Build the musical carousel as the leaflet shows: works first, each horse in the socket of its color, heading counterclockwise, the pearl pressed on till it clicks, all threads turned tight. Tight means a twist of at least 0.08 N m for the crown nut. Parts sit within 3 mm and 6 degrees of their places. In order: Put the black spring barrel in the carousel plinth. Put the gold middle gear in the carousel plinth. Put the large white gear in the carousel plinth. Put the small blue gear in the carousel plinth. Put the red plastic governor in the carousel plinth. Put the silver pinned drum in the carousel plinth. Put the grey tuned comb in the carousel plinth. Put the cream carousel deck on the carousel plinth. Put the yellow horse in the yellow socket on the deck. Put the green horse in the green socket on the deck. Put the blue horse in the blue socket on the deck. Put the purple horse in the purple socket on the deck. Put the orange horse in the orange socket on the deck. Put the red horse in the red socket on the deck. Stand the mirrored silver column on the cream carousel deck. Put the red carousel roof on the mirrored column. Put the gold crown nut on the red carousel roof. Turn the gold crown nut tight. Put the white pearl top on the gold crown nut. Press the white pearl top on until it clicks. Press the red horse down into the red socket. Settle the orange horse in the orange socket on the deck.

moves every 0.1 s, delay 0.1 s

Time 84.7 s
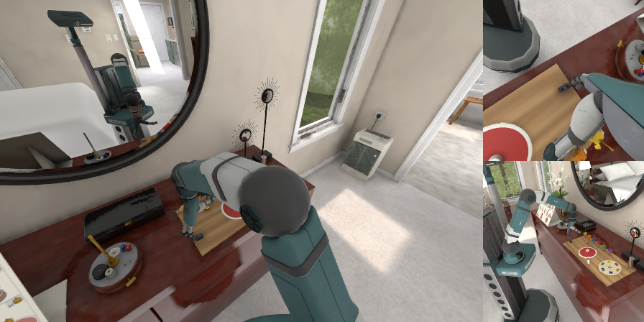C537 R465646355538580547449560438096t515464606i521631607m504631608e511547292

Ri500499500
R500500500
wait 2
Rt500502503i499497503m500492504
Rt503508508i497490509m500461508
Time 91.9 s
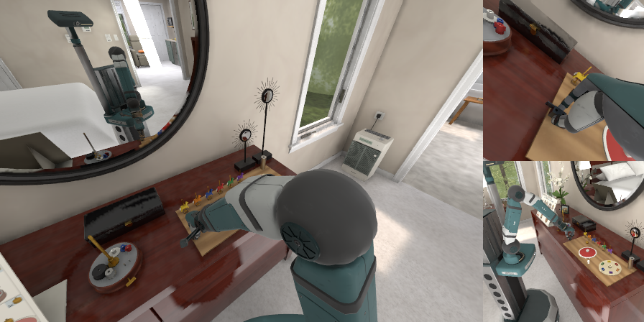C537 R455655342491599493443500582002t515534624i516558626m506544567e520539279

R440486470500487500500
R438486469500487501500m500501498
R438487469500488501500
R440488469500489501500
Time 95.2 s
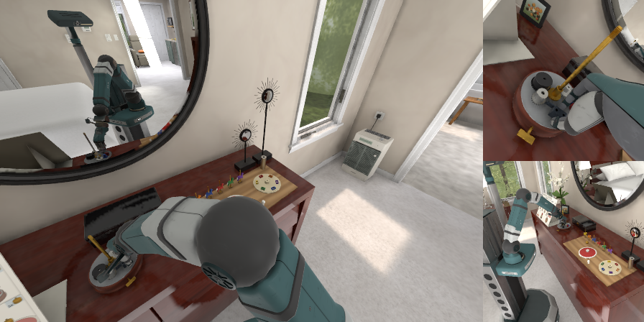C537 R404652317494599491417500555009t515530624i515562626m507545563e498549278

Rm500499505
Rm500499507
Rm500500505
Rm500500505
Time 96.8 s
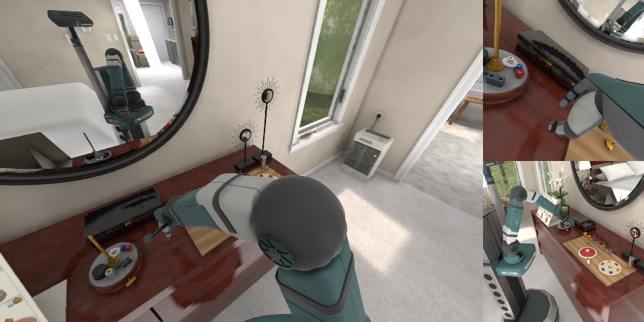C537 R433645341486599490439499579021t515522624i515572626m507544574e515541280

R553502543499517502500
R554502543499517501500
R554502543499517502500
R554502542500517502500
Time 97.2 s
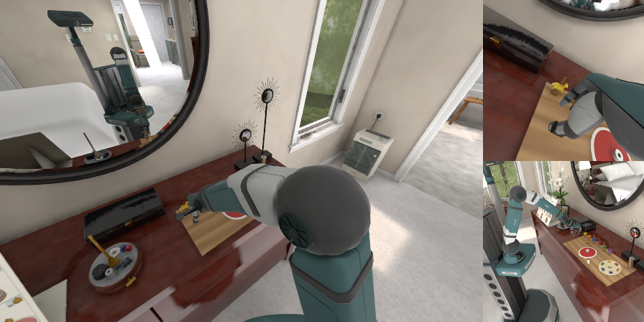C537 R455646358481598492461499592021t515522624i515572626m507544574e522540283

R554503542500517502500
R555503542500517502500
R555502542500516502500
R555502542500516502500
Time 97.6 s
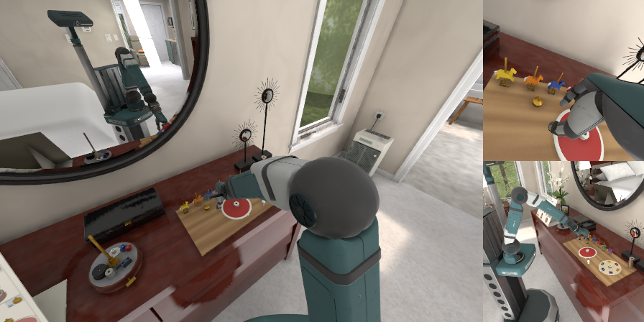C537 R474647373476597496483499599021t515522624i515572626m507544574e527541288

R554502542500516502500
R554503542500515502500
R555503541501515502500
R555503541501515502500
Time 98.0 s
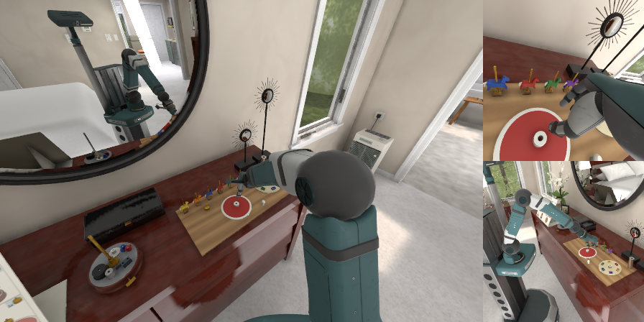C537 R499648393472596503510500600021t515522624i515572626m507544574e532543296

R555502541501514502500
R553502539501513502500
R550503536501512502500
R541502530501510502500
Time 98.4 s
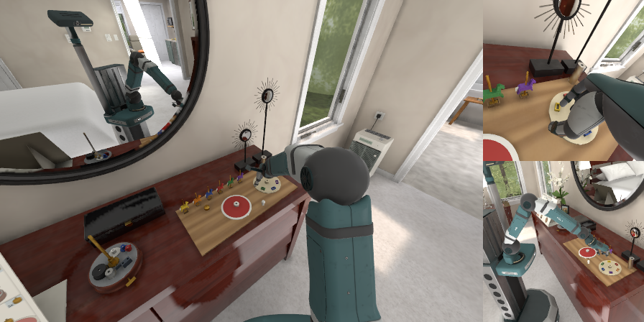C537 R521649410470595509530500595021t515522624i515572626m507544574e538548305

R529501521501507501500
R518501512
R508501505501501500500
hold
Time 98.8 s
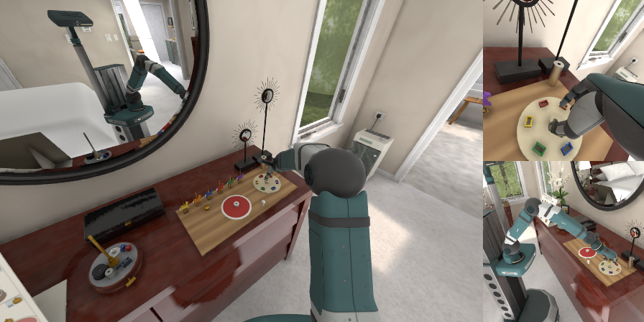C537 R534649420469594513540501592021t515522624i515572626m507544574e542553311

hold
R501506499
R501512499
R501516499
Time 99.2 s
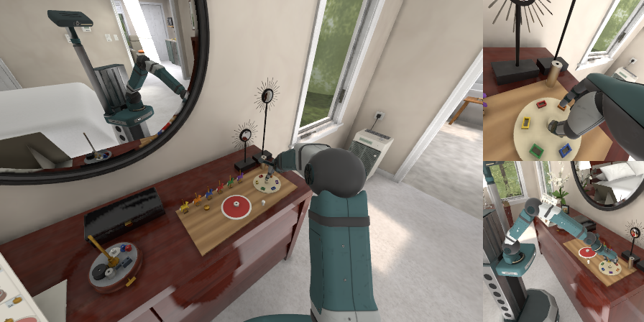C537 R534650420469594514541500591021t515522624i515572626m507544574e542553312

R500517499
R500515499
R500512500
R500506500
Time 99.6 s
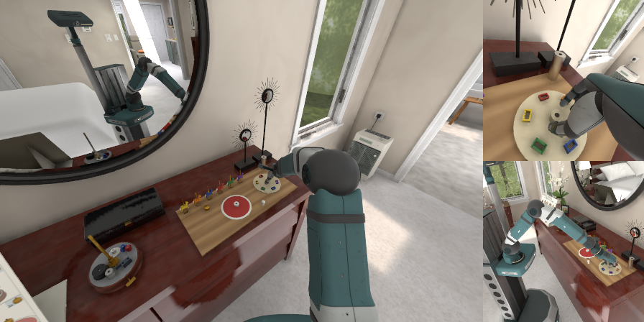C537 R534657420469594514541500591021t515522624i515572626m507544574e542556314

R500502500
hold
hold
Rt500506500i499494500
hold
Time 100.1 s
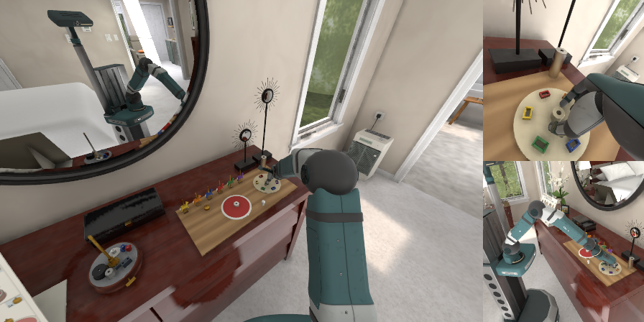C537 R534659420469594514541500591021t515522624i515572626m507544574e542556315

Ri500494500
Rt500505500i501493500
Rt500504500i501493500
Rt500504500i500493500
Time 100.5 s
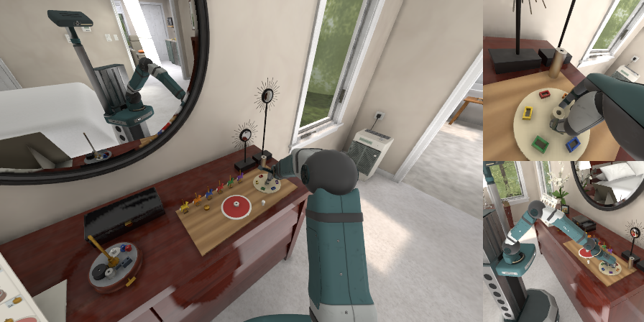C537 R534659420469594514541500591012t515527624i515565626m507544574e542556315

Rt500503499i500495498
Rt501509497i502490496m500500498
Rt502515495i503485494m500500497
Rt502517495i503485495
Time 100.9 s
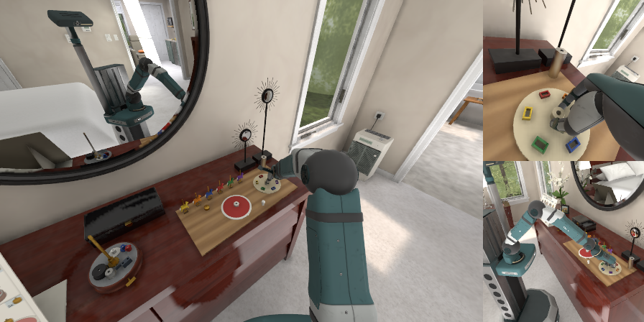C537 R534659420469594514541500591010t515528624i516562625m507544573e542556315

Ri502485495m500500497
Rm500500497
Rm500500497
Rm500500497
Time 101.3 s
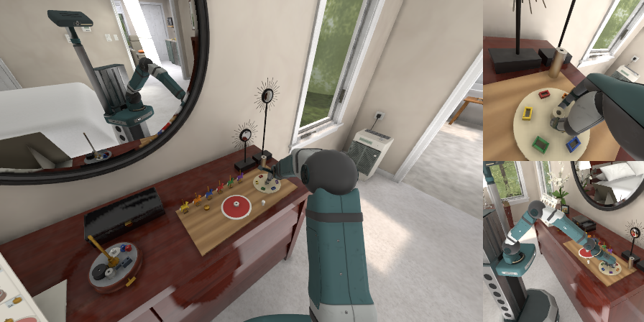C537 R534659420469594514541500591009t515529624i516562625m507544569e542556315

hold
R500497500m500500497
R500489500
R498478498m500500497
R490464492500498500500
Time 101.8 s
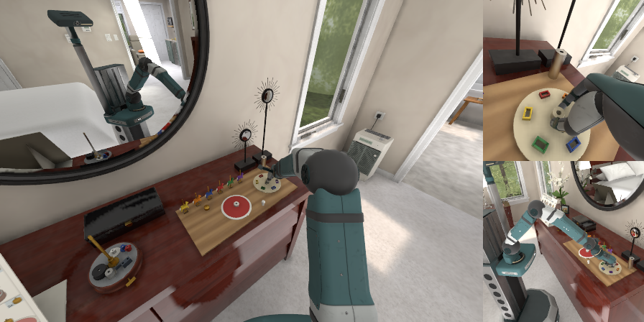C537 R534658420469594514541500591009t515529624i515562625m507544566e542556314

R479456485500496500500
R465460476500493500500m500501498
R454472468499491500500
R448479464499490500500
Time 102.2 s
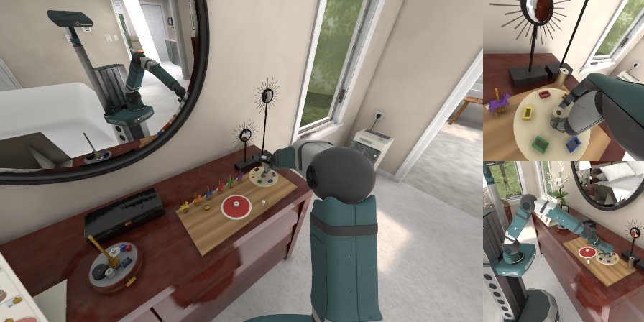C537 R525641413469594512535499594009t515529624i515562625m507544563e539547303

R446481463500489500500
R445482462500488500500
R444483462499488500500
R444483462499488500500
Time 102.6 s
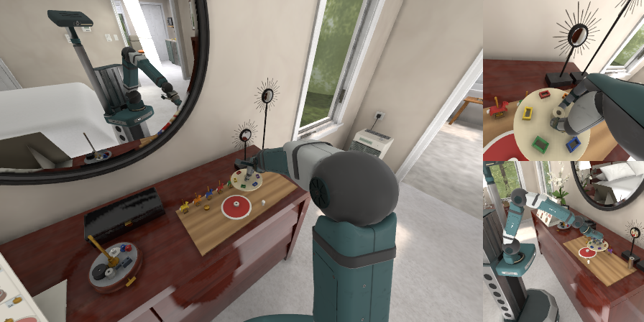C537 R503632397467594507519499598010t515529624i515562625m507545562e535540290

R444483462499487500500
R443483462499487500500
R443483462500487501500
R443483461500487501500
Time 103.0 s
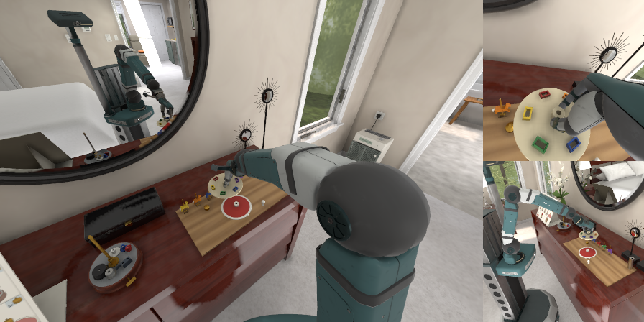C537 R480625381467594500500500600010t515529624i515562625m507545562e533537280

R443483461499486500500
R442482461499486500500
R442483461500486501500
R443482460500486501500
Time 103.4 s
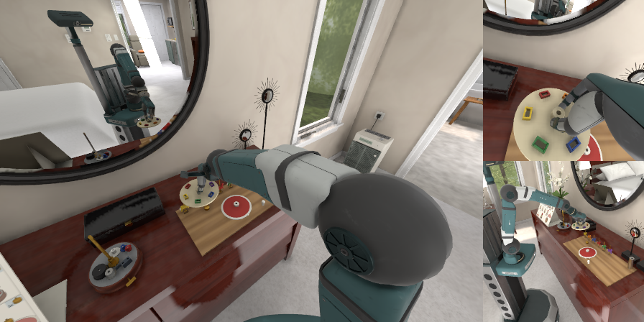C537 R457617365468594493480500598010t515529624i515562625m507545562e531536274

R444482460499487500500
R443483460499487501500
R443483460500487501500
R443483459500487501500
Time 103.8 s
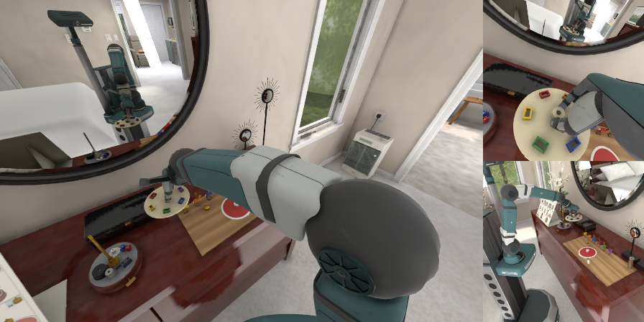C537 R434610349470594487461500592010t515529624i515562625m507545562e526536272

R443483459499488501500
R443483459499488500500
R445486460500489500500
R450499463500490501500
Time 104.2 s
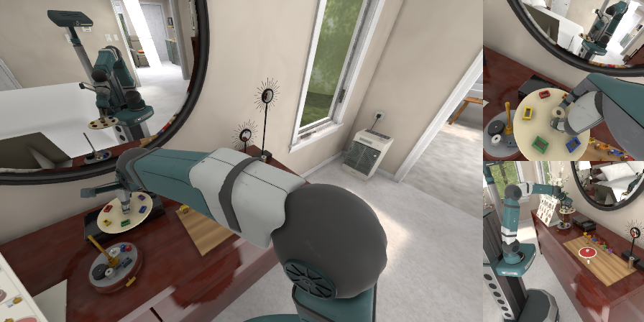C537 R410602332473594481444501583010t515529624i515562625m507545562e517539273

R457513469500492501500
R473521480500495501500
R488521490
R497512496
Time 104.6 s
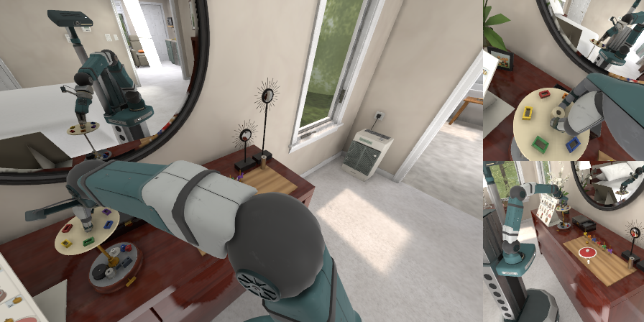C537 R394606320475594478435500576010t515529624i515562625m507545562e507543274

hold
hold
hold
R500500499
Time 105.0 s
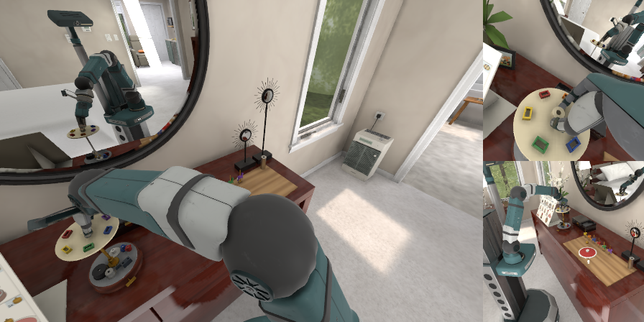C537 R393609319475594478435500576010t515529624i515562625m507545562e506544274

R500500497
R500500496500499500500
R501502497
R501503498
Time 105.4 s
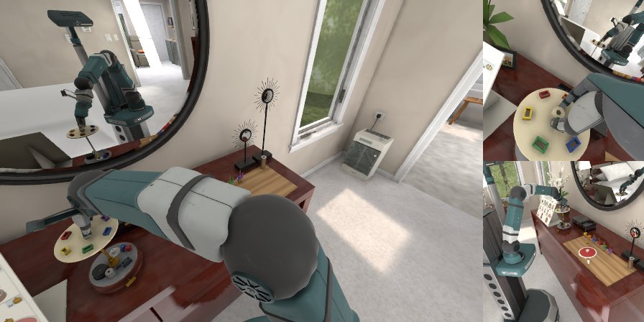C537 R392609318475594478434500575010t515529624i515562625m507545562e506543274

R500504499
R500504500
R500504500
R501505500
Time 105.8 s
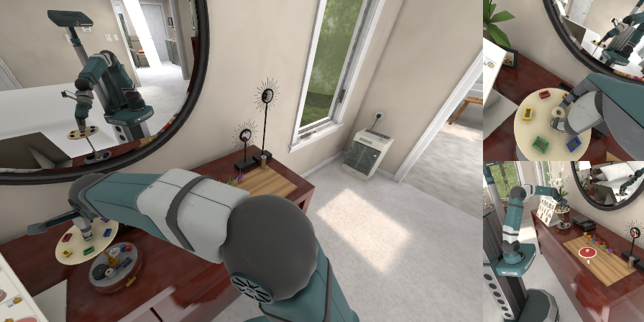C537 R392611318475594478434500575010t515529624i515562625m507545562e506543274

R501504499
R501504499
hold
hold
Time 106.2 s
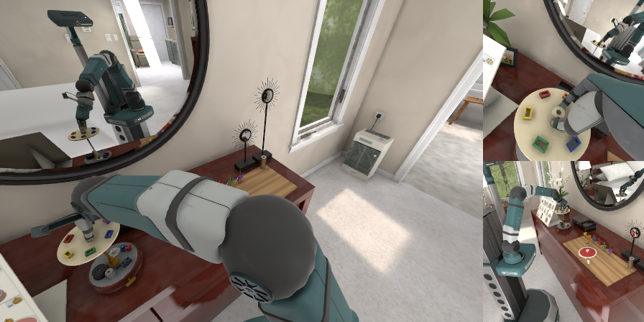C537 R393613318475594478434500575009t515530624i515562625m507545562e506544274

hold
R500508500
R500516500
R500522499
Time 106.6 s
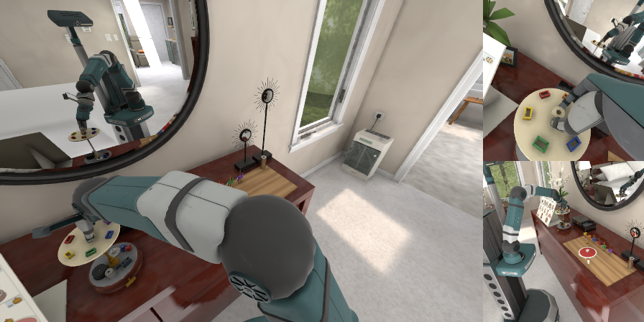C537 R392613318475594478434500575009t515530624i515563625m507545562e505544274

R501523499
R501524500
R501525500
R501525499
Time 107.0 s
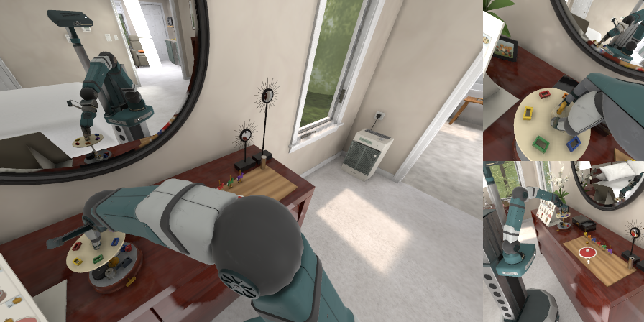C537 R392624318475594478434500575009t515530624i515563625m507545562e503545275

R500524499
R500525499
R501525500
R501521500
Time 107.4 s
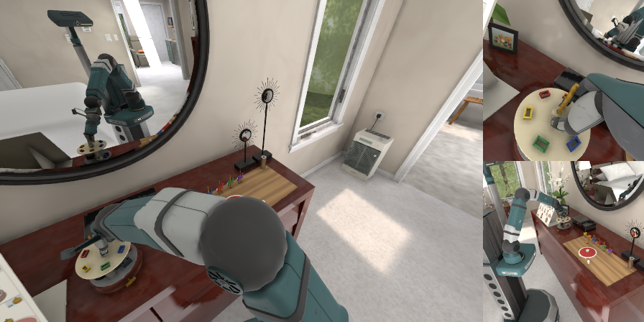C537 R392636318475594478434500575009t515530624i515563625m507545562e499548277

R501516500
R500511499
R500507499
R501504500
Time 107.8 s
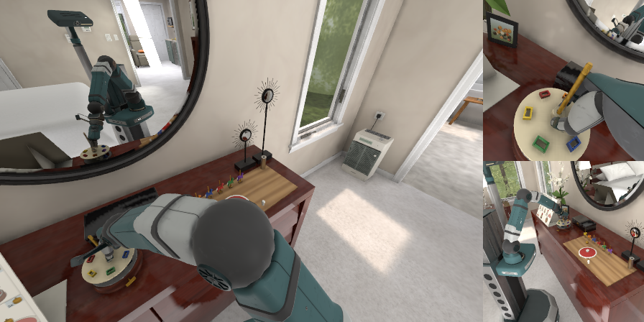C537 R392643318475594478434500575009t515530624i515563625m507545562e496550278

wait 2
Rt501511497i502488497
Rt500504499i500496499
Rt500499500i500501500
Rt500497500i500503500
Rt500496500i500503500
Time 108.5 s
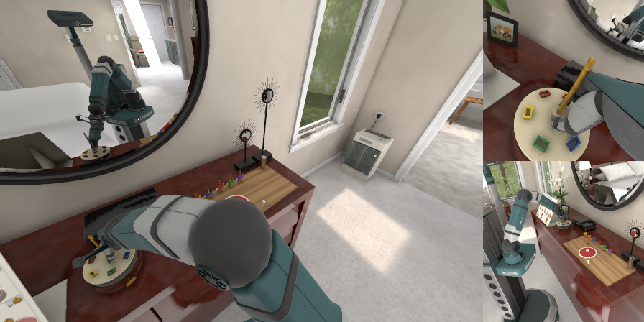C537 R393644318475594478434500575011t515529624i515565626m507545562e496550279

R500500500
Rt500499500
Ri500502500m500499505
Rt500499500m500498507
Rm499499508
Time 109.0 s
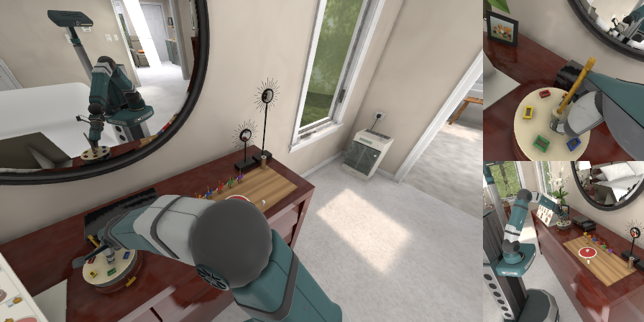C537 R393644318475594478434500575015t515526624i515567626m507545562e496550279

Rm499498504
Rm500499503
Rm500500502
R500498500m500500502
R500491500m500500502
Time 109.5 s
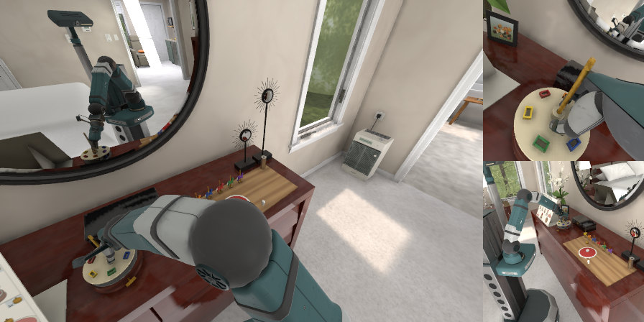C537 R393644318475594478434500575016t515525624i515569626m506542571e496550279

R503484500m500501502
R519483504502500499500
R536485507504498498500
R546491502508494496500m500501501
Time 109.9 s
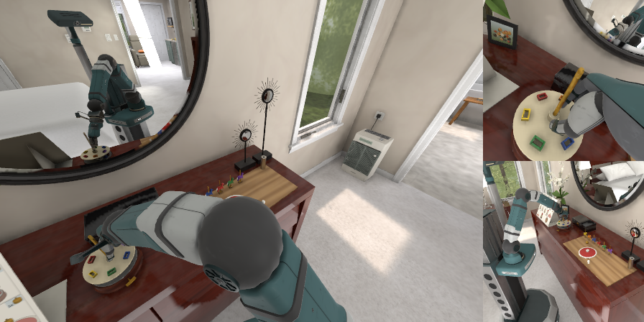C537 R394640318475594478434500575016t515525624i515569626m506543573e500547277

R543498492510488494500
R520502476512482493500
R495503462512476493500
R481506457511475494500
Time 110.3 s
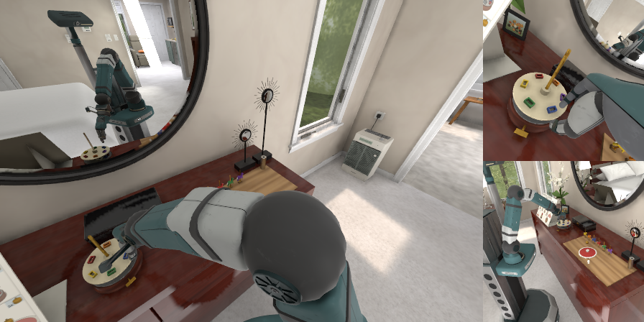C537 R411637315484598490422494562017t515525624i515569626m506544574e511541272

R478509458510478496500
R484512469507484498500
R491514481503491498500
R495509491501497499500
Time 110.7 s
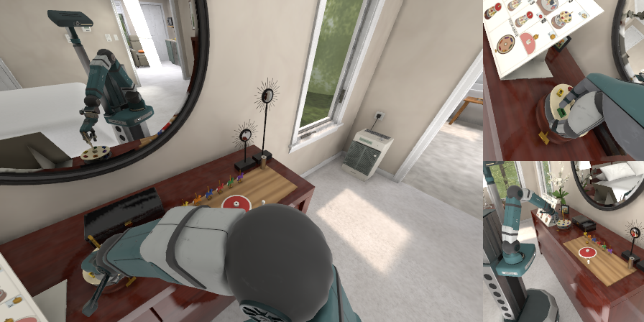C537 R405640301492600501407493535017t515525624i515569626m506544574e507542269

R498503496500499500500
hold
hold
hold
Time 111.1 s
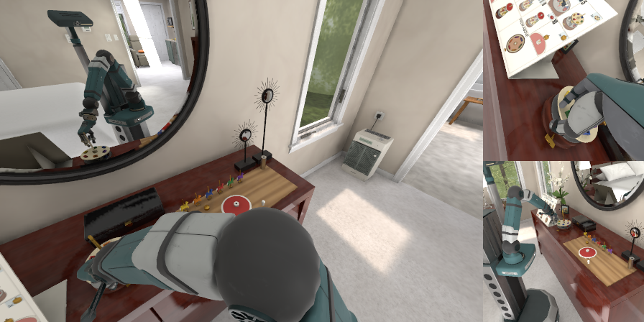C537 R403643298494600502405493530017t515525624i515569626m506544574e505543269

hold
R498502503t500502500i500495499
R496505507500501500500t501506499i501492498m500500498
R497506508t500501500i500497499m499500500
R501505507500502500500i500502500
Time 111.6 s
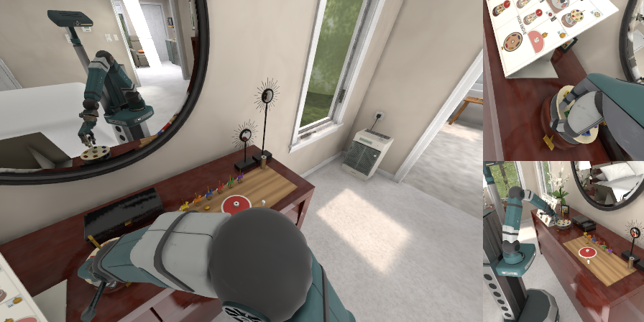C537 R402644299494600502405493531013t515527624i515565625m507544574e503544270

R506502506m500500501
R510500506500502500500
R514500509500503500500
R516500513500503500500
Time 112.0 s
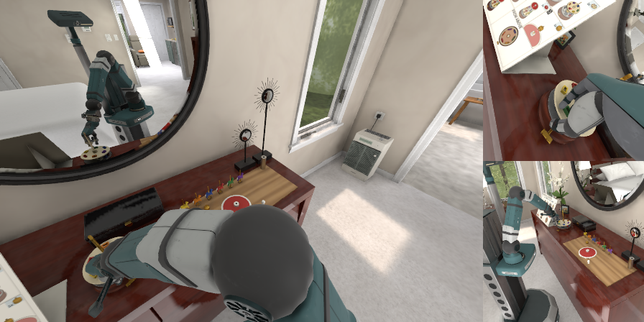C537 R404646302494600502406493533014t515526624i516566625m506544574e504544271

R515500516500504500500i499501501
R512500518500504500500
R509500521500504500500
R506500522500504500500
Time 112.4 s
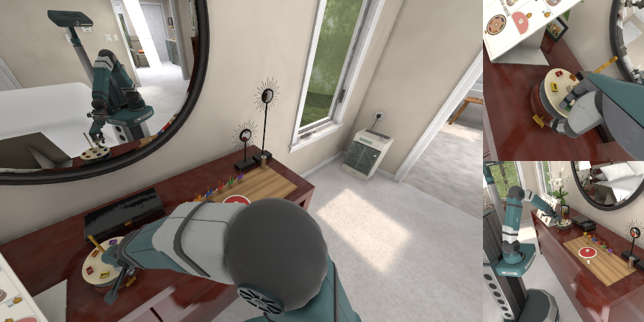C537 R411646309494600503408493539015t515526624i515568626m506544574e507542272

R503500522500504500500
R500500521500504500500
R499500517
R498499511500501500500
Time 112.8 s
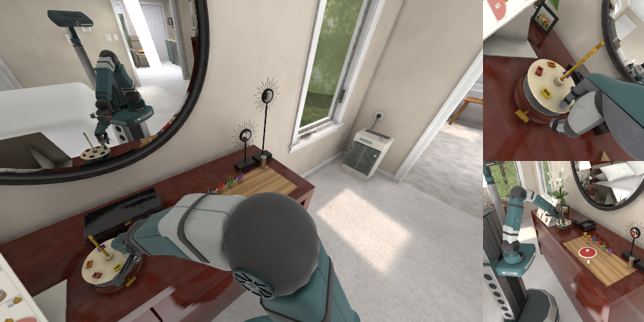C537 R412646318494600503411493545015t515526624i515568626m506544574e507543275

R499500506
hold
R501500501
hold
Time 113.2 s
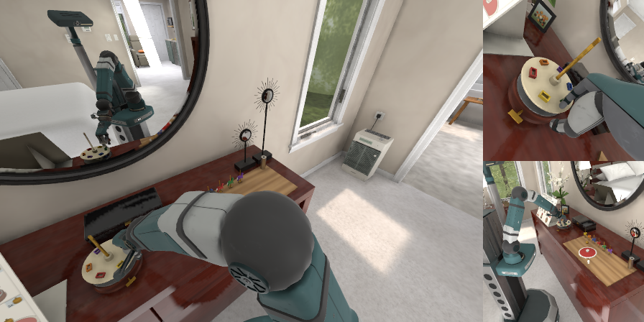C537 R411646320494600503411493545015t515526624i515568626m506544574e506544276

R500500500500500500500
R501499500
R505498501500501500500
R510496503
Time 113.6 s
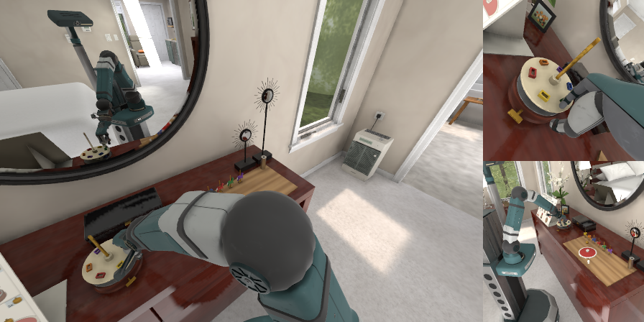C537 R412645320494600503411493545015t515526624i515568626m506544574e506544276

R513494509500503500500
R513493515500504500500
R510494516499504500500
R507496513499503500500
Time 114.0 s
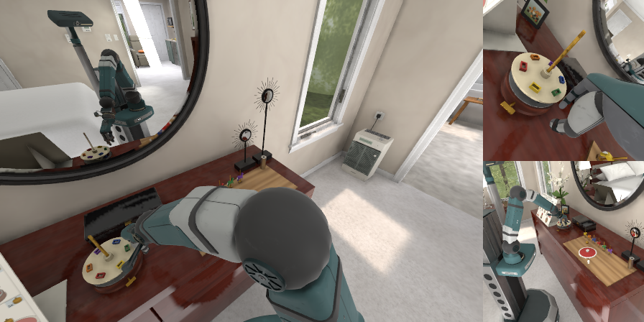C537 R417643324494600503413493550015t515526624i515568626m506544574e509542276

R503498508500502500500
hold
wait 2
Rt500499501i500502500m500500501
Rt500491502i500511501m499501509
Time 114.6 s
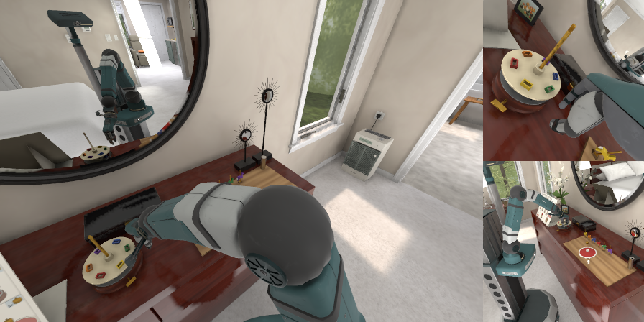C537 R418642327494600503415493552015t515526624i515568626m506544574e510542276

Rt500478502i501520501m498511532
Rt501471500i504530499m497541547
Rt501471498i504526498m498554541
Rt500480497i505517498m499546520
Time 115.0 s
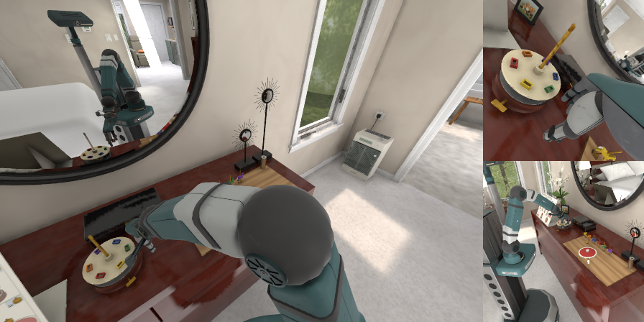C537 R418642327494600503415493552061t515503626i517593627m504565616e510542276

Ri503508498m501524503
Ri502503499m501514499
hold
hold
